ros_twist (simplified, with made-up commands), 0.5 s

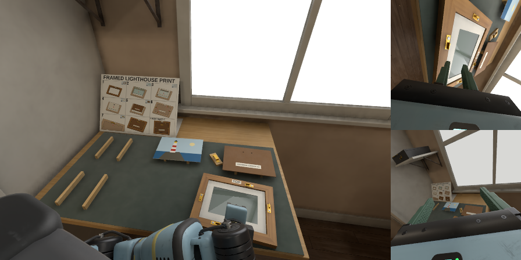R 437 -134 519, 71 69 -11, 69 -72 -7, 110. L 432 71 69, 69 13 -72, 70 13 70, 28. Base. Head 26 35. Camera 120 39 589, 74 36 -57, 44 -90 0

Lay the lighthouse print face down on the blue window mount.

right_twist: {linear: {x: 0.000, y: 0.000, z: 0.000}, angular: {x: 0.00, y: 0.00, z: 0.00}}
right_gripper: {position: 0.110}
left_twist: {linear: {x: 0.048, y: 0.071, z: 0.093}, angular: {x: 0.16, y: -0.49, z: 0.03}}
left_gripper: {position: 0.090}
cmd_vel: {linear: {x: 0.000, y: 0.000}, angular: {z: 0.000}}
head: {pan: 0.00, tilt: 0.00}
